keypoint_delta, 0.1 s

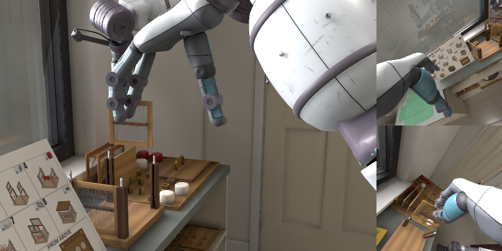R -160 222 1258, 3 100 5, 28 -5 96, 0, tips 21 47 153, 33 66 155, 8 66 154. L -27 133 664, 0 100 -1, 94 0 -33, 119, tips 21 14 152, 30 -130 154, 6 -130 154. Base. Camera 543, 0 23 97, 100 0 0

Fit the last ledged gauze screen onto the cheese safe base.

R500512487501500500504500499t501512496i498492497m500494498 L501500500499499501499499501 B500500500
